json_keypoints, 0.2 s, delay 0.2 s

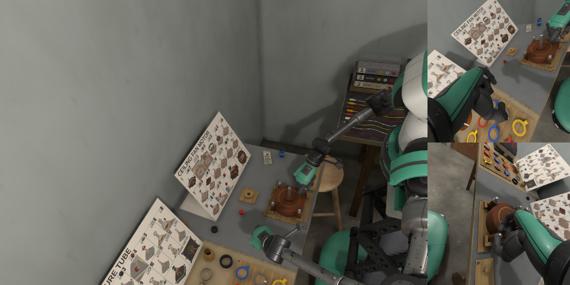R 347 -39 59, -1 -1 -100, 46 89 -1, 5, tips 18 33 106, 19 62 108, 6 44 66, -10 40 58, -22 41 53. L 401 319 188, -11 -14 -98, -82 58 1, 31, tips 16 -15 107, 16 -78 108, 6 -44 75, -10 -40 66, -22 -39 59. Base. Camera 238 836 1235, 37 -62 -70, -91 -39 -13
{"right": {"points": [347.8, -37.5, 178.6, 341.0, -49.6, 58.7, 352.6, -27.5, 58.4], "thumb": [18.4, 32.6, 106.4], "index": [18.9, 61.5, 107.9], "middle": [6.3, 43.7, 66.0], "ring": [-9.9, 40.5, 58.2], "little": [-21.8, 40.5, 52.8]}, "left": {"points": [413.7, 336.1, 306.2, 379.7, 334.0, 188.4, 421.3, 304.6, 187.9], "thumb": [15.7, -15.1, 107.2], "index": [15.8, -78.5, 107.6], "middle": [6.5, -43.6, 74.6], "ring": [-9.9, -40.1, 66.2], "little": [-21.5, -38.9, 59.4]}, "base": [0.0, 0.0, 0.000]}

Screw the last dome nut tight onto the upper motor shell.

{"right": {"points": [349.8, -37.8, 179.2, 350.6, -48.1, 59.2, 346.6, -28.5, 59.2], "thumb": [16.9, 37.6, 106.4], "index": [18.4, 56.4, 107.9], "middle": [6.3, 43.2, 74.5], "ring": [-9.8, 39.7, 66.6], "little": [-20.9, 39.3, 59.3]}, "left": {"points": [413.5, 336.1, 306.4, 379.3, 334.1, 188.5, 421.3, 304.4, 188.1], "thumb": [15.8, -15.2, 108.0], "index": [15.7, -78.3, 108.4], "middle": [5.7, -44.1, 74.6], "ring": [-10.0, -40.2, 65.7], "little": [-21.3, -38.9, 59.4]}, "base": [-0.1, -0.1, 0.000]}
